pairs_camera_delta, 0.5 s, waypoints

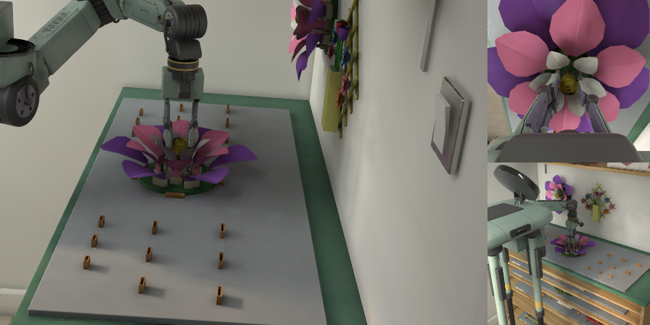R -134 -52 1622, -7 92 39, 99 2 14, 31. Base. Camera 695, 8 -92 -39

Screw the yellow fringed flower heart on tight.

position x=+0 y=+3 z=+1 rotation rx=-2.7 ry=+32.6 rz=+13.6 grip=-6 | base forward=+0 left=+0 turn_left=+0.0
